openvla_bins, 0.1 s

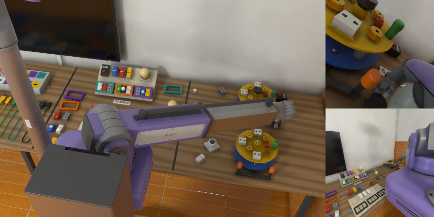R 543 66 1707, 0 69 72, 39 -66 64, 31, tips 15 23 121, 24 69 123, 6 70 122, -8 30 75, -17 32 66. Base. Camera 1312, 0 -69 -72

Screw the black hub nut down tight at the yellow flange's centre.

127 117 115 128 125 125 44 128 128 128 128 128 128 128 128 128 128 128 128 128 128 127 128 128 128
